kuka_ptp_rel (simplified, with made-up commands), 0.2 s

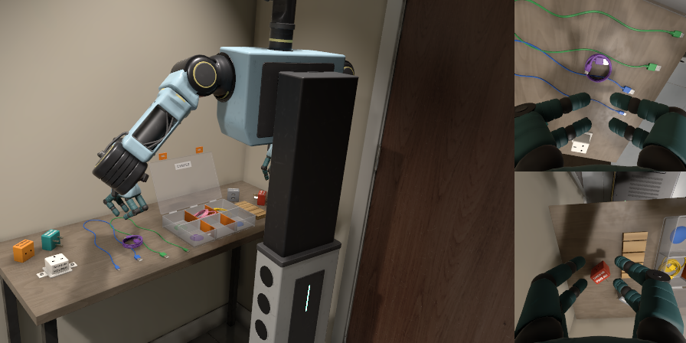R joints -7 -1 10 115 0 -109 -106, 360 -289 897, 0 0 -100, -10 99 0, 39, tips 19 -28 131, 19 27 131, -19 27 131, -19 -27 131. L joints -16 46 -11 116 39 -86 50, 323 317 863, 0 0 -100, -91 -41 0, 21, tips 19 18 108, 19 -19 107, -19 -19 107, -19 19 107. Torso joints 835. Base. Camera -864 750 1465, 75 -58 -33, -59 -80 8

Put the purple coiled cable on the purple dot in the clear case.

R: GRIP(39.9)
L: PTP_REL {A1 -0.58, A2 1.32, A3 -2.45, A4 -0.70, A5 -0.21, A6 3.24, A7 -6.63}
L: GRIP(24.5)
L: SET_thumb({thumb_x 0.0, thumb_y 0.9, thumb_z 0.6})
L: SET_index({index_x 0.0, index_y -0.5, index_z 1.1})
L: SET_middle({middle_x 0.0, middle_y -0.5, middle_z 1.1})
L: SET_ring({ring_x 0.0, ring_y 0.0, ring_z 1.1})
